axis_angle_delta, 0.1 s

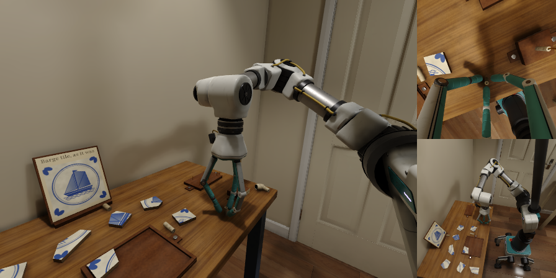R 458 3 20, -1 0 -100, -87 -50 1, 20, tips 0 -16 200, 15 9 200, -14 8 199. Camera 281 399 313, 50 -83 -24, -85 -52 3

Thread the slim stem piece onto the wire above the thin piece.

position: 0.0 0.0 0.0; gripper: 1.4; thumb: 0.0 0.4 0.0; index: -0.4 -0.2 0.0; middle: 0.2 -0.2 0.1
